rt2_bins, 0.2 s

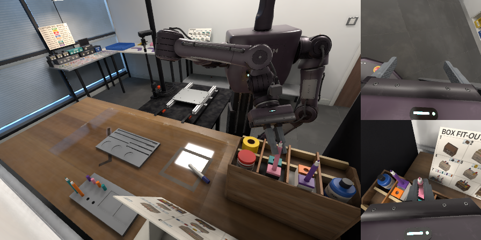R 569 -64 1211, 78 12 -61, 10 -99 -6, 11. L 18 271 614, -20 66 -72, 71 61 36, 110. Base. Camera 906 -270 1576, -79 -13 -60, -9 99 -10

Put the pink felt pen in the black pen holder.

0 130 131 127 121 132 128 255 128 128 128 128 128 128 0 128 128 128
